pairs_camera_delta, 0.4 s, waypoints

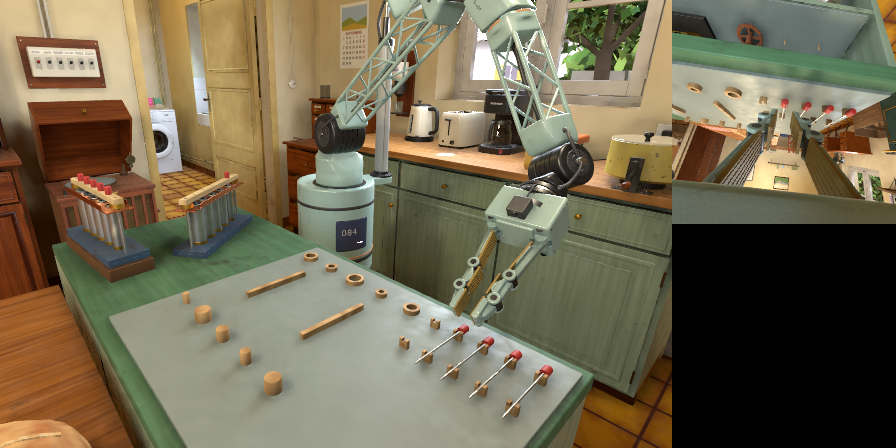R 230 138 678, -62 72 -31, 66 26 -71, 28. Base. Camera 426, 0 -94 -34

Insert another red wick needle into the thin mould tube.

position x=-3 y=+25 z=+10 rotation rx=-0.1 ry=-0.1 rz=+0.3 | base forward=+0 left=+0 turn_left=+0.0
